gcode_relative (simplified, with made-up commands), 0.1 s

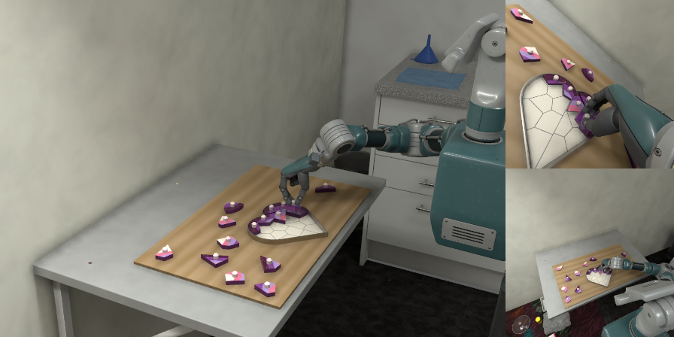R 485 -131 72, 0 0 -100, 100 -3 0, 6, tips 15 36 124, 24 57 125, 7 57 125, -10 43 56, -22 42 51. Base. Camera -103 1299 849, 41 -82 -41, -89 -45 2

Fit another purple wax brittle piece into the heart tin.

G91 G1 X7.7 Y16.3 Z0.1 A-0.2 B0.1 C-7.4 S0.0
